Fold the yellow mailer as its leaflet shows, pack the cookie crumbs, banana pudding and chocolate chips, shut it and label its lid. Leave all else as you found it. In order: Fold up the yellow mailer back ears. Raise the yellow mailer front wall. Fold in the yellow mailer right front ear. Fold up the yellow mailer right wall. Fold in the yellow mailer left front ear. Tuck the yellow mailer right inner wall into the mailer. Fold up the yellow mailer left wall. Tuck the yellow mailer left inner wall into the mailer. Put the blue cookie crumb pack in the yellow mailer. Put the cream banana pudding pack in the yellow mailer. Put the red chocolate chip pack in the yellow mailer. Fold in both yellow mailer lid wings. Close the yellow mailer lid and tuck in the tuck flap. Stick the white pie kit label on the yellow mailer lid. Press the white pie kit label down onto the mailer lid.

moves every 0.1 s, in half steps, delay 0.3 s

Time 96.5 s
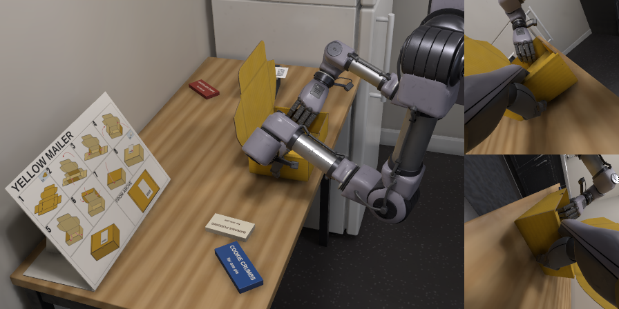C535 R534733624448584511475497403003t514546623i522565623m505563626r488564621l468564609e622699591 L513733563497599517466515407009t514456621i522433624m505432623r487428621l466427609e574703497

L508498512488500503500
L507498510498500501500t507469483r500506499l500502500
L507498510507502497500t506467481i499510497m500505499r500504499l500502500
L506498508512502497500t506466480r500504499l500502500
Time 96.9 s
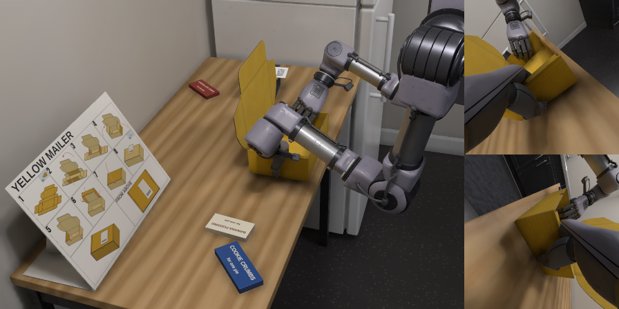C535 R534733624448584511475497403003t514546623i522565623m505563626r488564621l468564609e622699591 L513733563493600506466504406006t514456621i522435623m505434623r487431621l467428609e576702505

L506498508514500496500l500502500
L508496507515500493500m500506498l500502500
L508496507515500493500i499511496r500503500l500502500
L506498508514500496500l500503500
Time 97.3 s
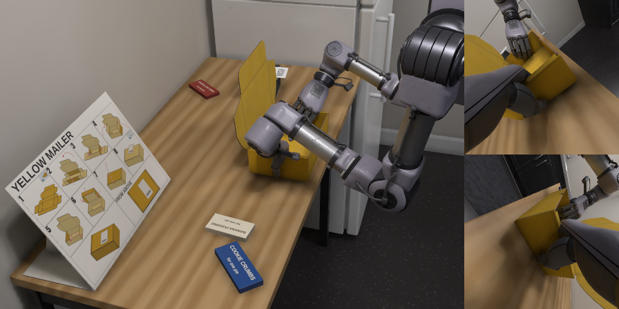C535 R534733625448584511475497403003t514546623i522565623m505563626r488564621l468564609e622699591 L513733563494599509466507406004t514455622i522436623m505436623r488435620l467430609e575702501

L506498508514500496500
L506498508511500495500t508467479r499500500
Lr500499500l500502500
L507496510l500502500
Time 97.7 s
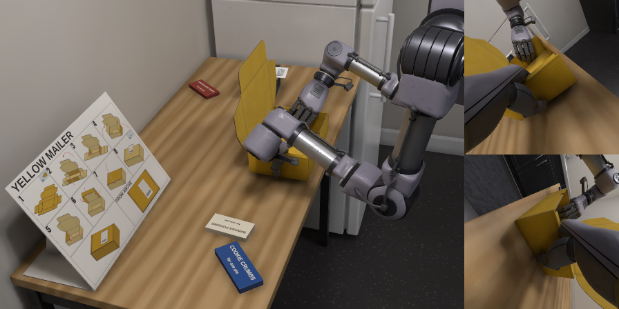C535 R535733625448584511475497403003t514546623i522565623m505563626r488564621l468564609e622699591 L513733563497598517466515407004t513455622i522437623m505436624r488435621l467431609e573703496

Lr500501500l500502500
L507496510507498501500t508469482i499508497m500505498r500502499l500502500
L507496510512500512500t506476488i500504499m500503499r500501500l500502500
L508496507517500523500t505481491i500501499m500501499r500499500l500501500
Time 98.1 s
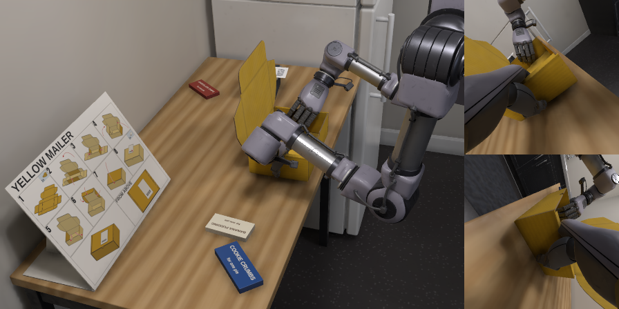C535 R534733625448584511475497403003t514546623i522565623m505563626r488564621l468564609e622699591 L513733563498598518466516407004t514455622i522437623m505436624r488434621l467431609e573703495

L510498507518500529500t504484493i500499500m500500499
L510498507517502532500t503486494i500498500l499500500
L510498507517502532500t503488495i500498501m500499500
L507500506517502532500t502488496i500498501r500501500
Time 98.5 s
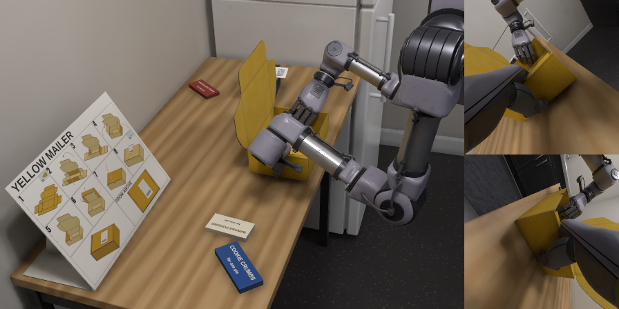C535 R534733625448584511475497403003t514546623i522565623m505563626r488564621l468564609e622699591 L513733563481595526462517409006t515457623i522435623m505435623r488434621l468432609e579703493

L506500504515502533500t501489496i500498501m500499501
L505500502514502531500i500498500m500498501
L505500502510500522500t500489496r500499500
hold
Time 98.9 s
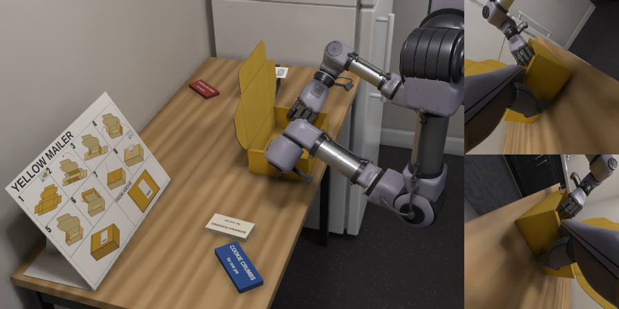C535 R535733625448584511474497403003t514546623i522565623m505563626r488564621l468564609e622699591 L513732564463587534458517411010t517459624i522433624m505434624r488434621l468432609e589703491

Lt499489496
Lt498489496
Li500499500r500501500
Lt499485494i500501500m500501500l500501500
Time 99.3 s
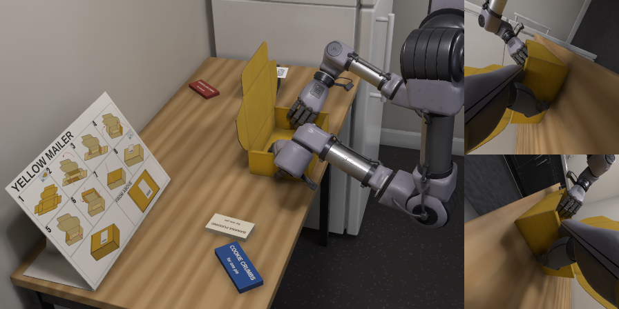C535 R534733625448584511474497403003t514546623i522565623m505563626r488564621l468564609e622699591 L513732564456582537456516412012t517459624i522431624m505433624r487433621l468432609e592703490

Lt501473486i500509498m500505498r500502500
L502500504t503462477i499516496m500508497l500502500
L502504505t503462476i499513496l500501500
L504508505t504461476m500506498r500505499l500503500
L504512505
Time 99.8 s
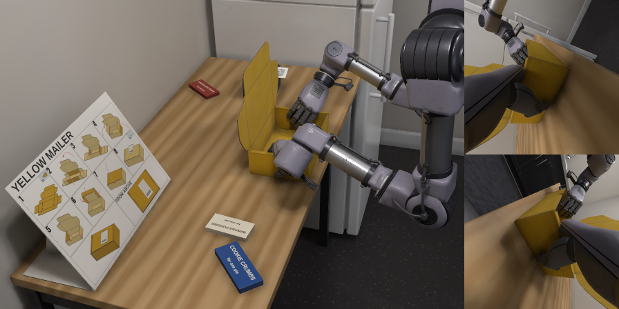C535 R535733625448584511474497403003t514546623i522565623m505563626r488564621l468564609e622699591 L513733563456582536457516411005t516457623i522438623m505437623r488435621l468433609e592703490

L504518505r500503499
L504522505t506463477i499511496r500501500l500500499
L505526506
L505528506l500501500
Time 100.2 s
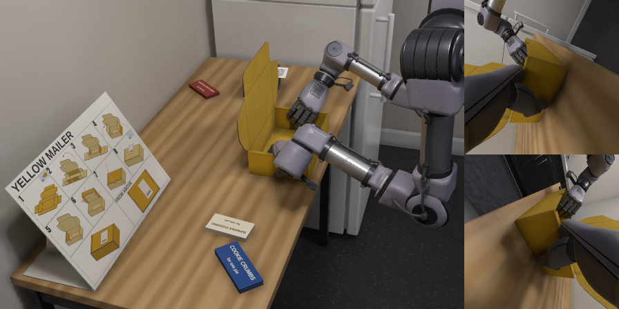C535 R534733625448584512474497403003t514545623i522565623m505563626r488564621l468564609e622699591 L513733563456582536457516411004t515456623i522438623m505437623r488437621l468434610e593703490

hold
hold
hold
L504530505t503480491i500505498m500503499r500501500
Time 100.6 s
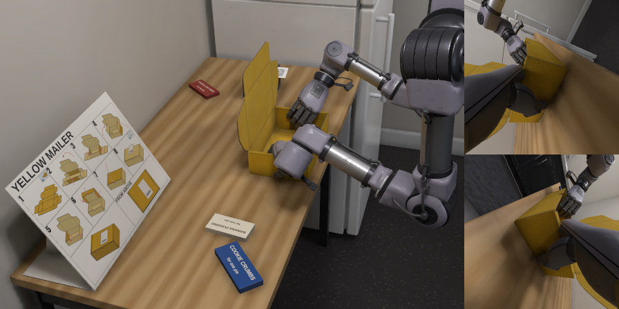C535 R534733625448584512474497403003t514545623i522565623m505563626r488564621l468564609e622699591 L513733563456583536458516411004t515456623i522438623m505437623r488436621l468434609e593703490

L504532505t501500500i500501500m500501500r500501500l500500499
Lt500501500i500499500m500499500r500499500l500499500
L504532505
L504530500502504505500t500498499i500498500m500498500r500498500l500498500
L504530500t500498499i500498500m500498500r500498500l500498500
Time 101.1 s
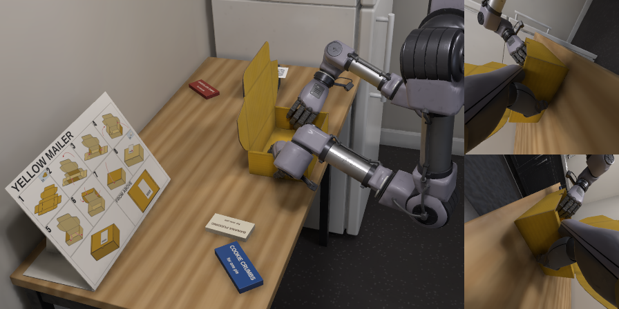C535 R534733625448584512474497403003t514546623i522565623m505563626r488564621l468564609e622699590 L513734564457583537458517411008t515460624i522438623m505437623r488436622l468434609e592703489

Lt501501499i501494501m500495501r500495500l499495500
Lt501507499i501490502m500494501l499496500
Lt501512499i501488502m500495501r500498500l500499500
Lt501513500i501489502m500498501r500501500
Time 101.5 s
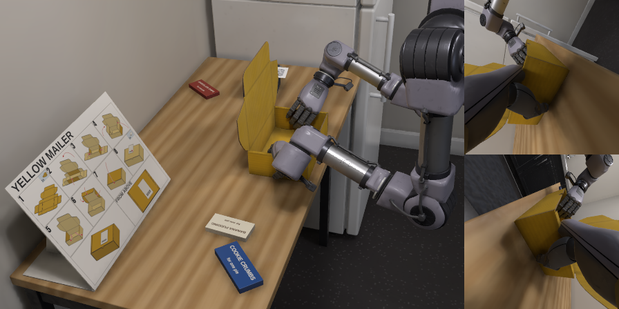C535 R534733625448584511474497403003t514546623i522565623m505563626r488564621l468564609e622699590 L513734564459583538456519412014t514463624i522435623m505434623r487433622l467431609e591703489

Lt500507501i501492501m500500501l501502500
Lt500501501m500501501
Lt500501501m500502500
Rt505526486m500487495l500499500 Lt500506501i500495500m500497500r500495500l499496500
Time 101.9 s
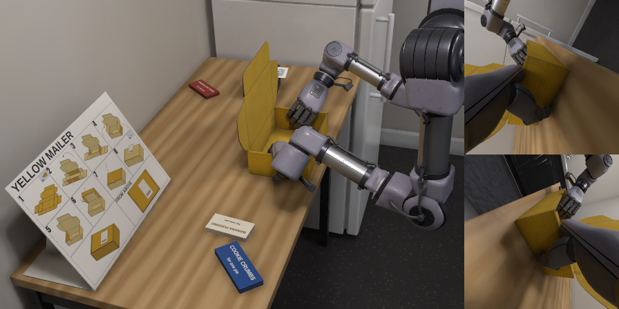C535 R534733625448584511474497403003t514546623i522565623m505563626r488564621l468564609e622699590 L513734565459583539456520412033t515474623i523422626m505429624r487431622l467430609e591703488

R505514491t502512495i500498500m500494498r500499500 L504522498t500508501
R505512491t500499500i500501500m500499500r500501500l500501500 L505510498t500509501
R506508493m500501500 L505500498t501508501
R506504493i500501500r500501500l500502500 L504490498t501506501i500501500
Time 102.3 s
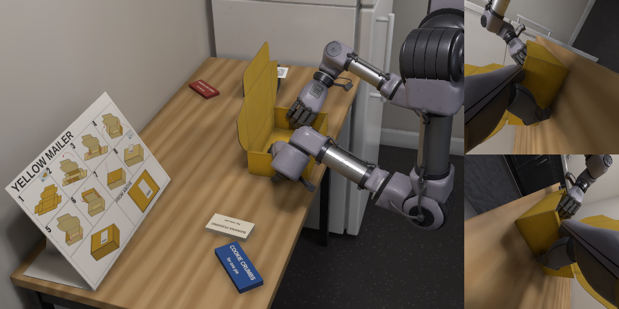C535 R534733625448584511474497403004t514545623i522565623m505563626r488564621l468564609e622699590 L513734565459583539456519412038t514475624i524416626m505428625r487428622l467428609e591703488

R505502496t500501499i500501500m500501500r500502500l500502500 L508470494496498502500t501501500i500504500
R503498497t500500499i500502500m500502499r500503500l499502500 L515450489491496495500t500498500i500505500
R501496497t500494500i501507501m500506499r499506500l499505500 L518438487486496489500t500496499i500505499
R501492497t501483501i501512502m500508499r499509501l498509500 L517436490486496484500i500504500
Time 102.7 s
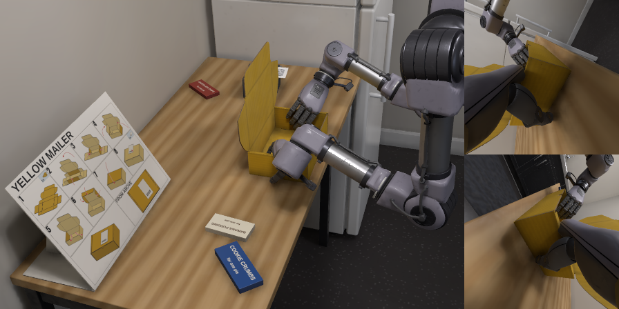C535 R535733624447584511474497403008t514543623i522567623m505565627r488565621l468566609e622700590 L514729563458583537456517412046t515483625i524417626m505427625r487427622l466427609e592703490

R505476498497502499500t501478501i501515502m500508500r499511501l498511500 L510436498490498483500i500503500
R514454498494502492500t501484501i501510501m500504500r499507500l499507500 L505436506491500480500i500503500
R521440497490502487500m500501500r500503500l500502500 L501454508494502483500i500503500
R519436498488504483500t500498500i500500499r500499500l500499500 L500480504i500503500
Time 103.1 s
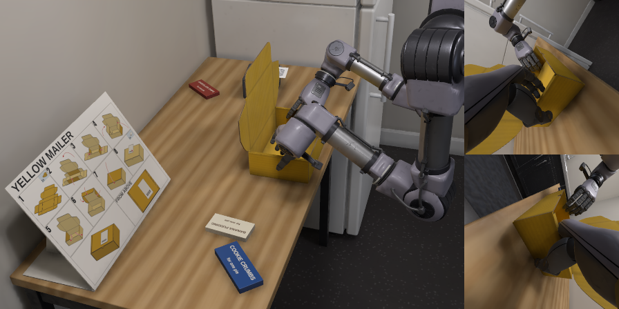C535 R536729623448585511474496404037t515525624i524581626m505574626r487576622l466576609e623700590 L518716561467590529460514410040t515479624i523422625m505427625r487427622l466427609e591703497

R512438492488504483500i500499500m500499500r500498500l500498500 L500498500499500498500i500503500
R503440492488502483500i500498500r500497500l501497500 L500502500i500503500
R498454496492502488500i500498500
R497480499i500497500r500498500 Li500501500
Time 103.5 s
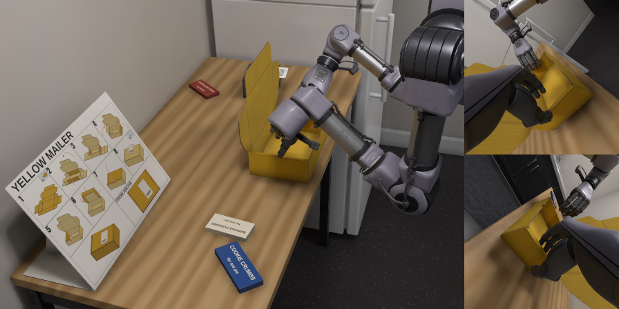C535 R539718622457590506471492405042t515521624i524582625m505574626r487577622l466576609e620699593 L518712562472592527460515410038t515479624i523425625m505427625r487427622l466427609e586703501

Ri500497500
Ri500497500r500499500
Ri500497500
Ri500497500
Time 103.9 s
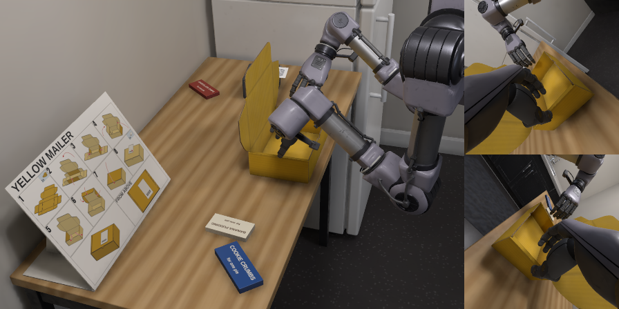C535 R539712621461592503470490405040t515521624i523579625m505573626r487574622l466574609e617697594 L518712562472592527460514409037t515479624i523427625m505427625r487427622l466427609e586703501

Ri500497500
Ri500497500 L497500503
Ri500497500
R497500499
hold
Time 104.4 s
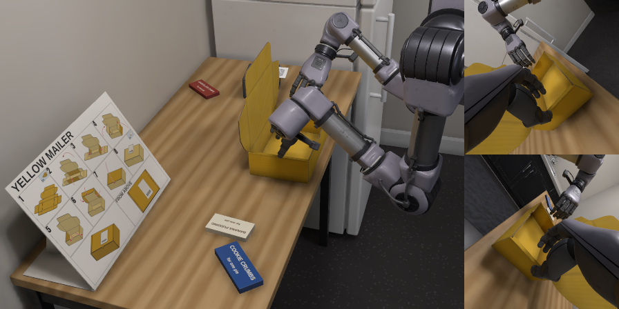C535 R539712621461592503470490405038t515521624i523575625m505573626r487574622l466574609e617697594 L518712563472592527460514409037t515479624i523427625m505427625r487427622l466427609e586703501

hold
L528502485504492489500t500503500i500497500m500497500r500497500l499497500
L554502469506484480500t500507500i501493500m500493500r499493500l499493500
R504502498 L546502462494484476500t500510500i501491500m500491500r499490500
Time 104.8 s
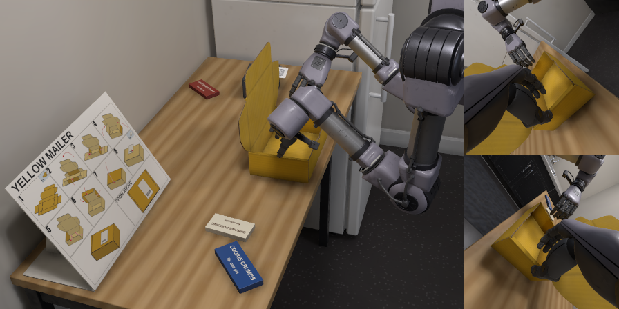C535 R539712621461592503470490405037t515521624i523573625m505573626r487574622l466574609e616697594 L518712563472592527460514409037t515479624i523427625m505427625r487427622l466427609e585703502

L520500467479486479500t500511500i501490500m500490500r499489500l498491500
L489500470475484487500t500511500i501489500m500489500r499489500l498492500
L473502464477476493500t500511500i501489500m500489500r499490500l498492499
L461504456487472495500t500511500i501489500m500489500r499490500l498493498
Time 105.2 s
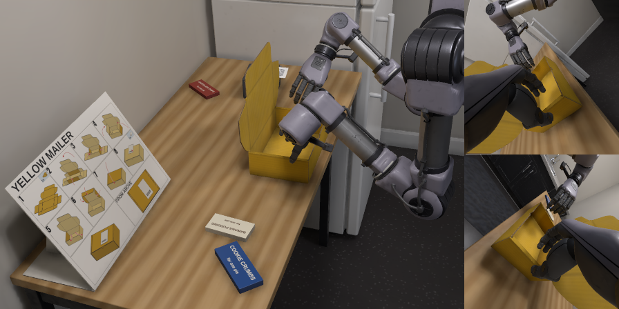C535 R539712621461592503470490405037t515521624i523573625m505573626r487574622l466574609e617697594 L526712556483596520473515405056t515489624i524418625m505418625r486417622l465418609e591703498

L452504456498472495500t500511500i501490500m500489500r499490500l498492497
L446506454509472496500t500511499i501491500m500489500r499489500l498492497
L447504456519474498500t500510499i501494500m500490500r499490500l498493497
L454504457521474504500t500506499i501495499m500494500l499494497
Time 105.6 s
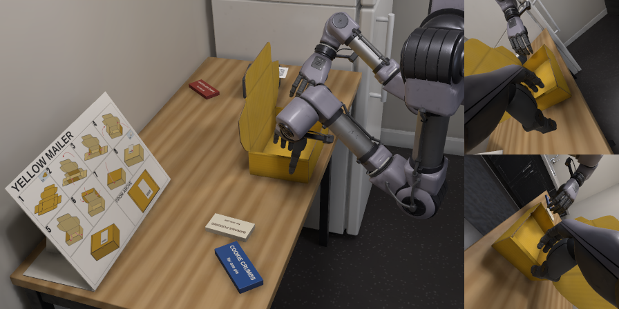C535 R539712622461592503470491405037t515521624i523573625m505573626r487574622l466574609e617697594 L519713547486599508491507401085t515503624i525403626m505403625r485403622l462408607e584704489

L460504461519472509500l499495498
L463504466512468512500
L461504467504464514500
L450504461500462509500
